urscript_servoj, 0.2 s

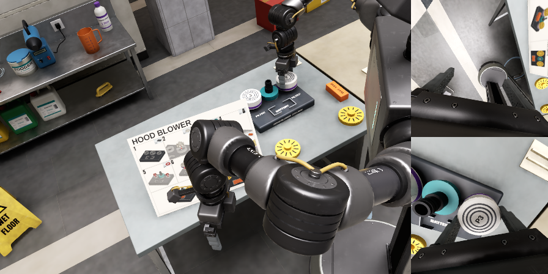R joints 96 69 -115 116 -72 -6 151, 399 -456 86, 0 0 -100, -26 -97 0, 84. L joints -42 137 48 110 -73 28 148, 479 366 319, 0 0 -100, 0 -100 0, 110. Torso joints 814. Base. Camera 266 792 1100, 29 -64 -71, -96 -22 -19
servoj([1.6831, 1.2005, -1.9994, 2.0184, -1.2595, -0.1011, 2.6287]) # right
rq_move(60) # right
servoj([-0.7406, 2.3832, 0.8337, 1.9218, -1.2737, 0.4967, 2.5901]) # left
rq_move(0) # left
set_torso([0.814])
set_base([0.000, 0.000, 0.0000])

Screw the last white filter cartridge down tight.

servoj([1.6766, 1.1966, -2.0011, 2.0156, -1.2528, -0.1053, 2.6378]) # right
rq_move(82) # right
servoj([-0.7421, 2.3873, 0.8337, 1.9161, -1.2740, 0.4992, 2.5879]) # left
set_base([0.000, 0.000, -0.0001])
